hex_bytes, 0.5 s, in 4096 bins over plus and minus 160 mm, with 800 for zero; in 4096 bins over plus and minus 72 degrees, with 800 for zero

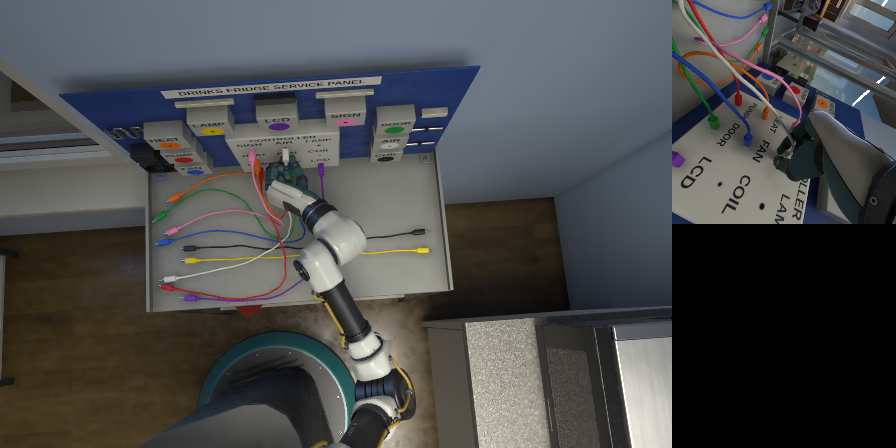R -101 1057 317, -5 30 95, -100 5 -7, 0, tips 15 36 124, 17 53 125, 6 44 71, -10 41 63, -21 40 57. Base. Camera 1270, 0 98 18, 100 0 0

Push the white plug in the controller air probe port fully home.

8047F9812800800800FFF800800800800800800800800800800800800800800800800800800
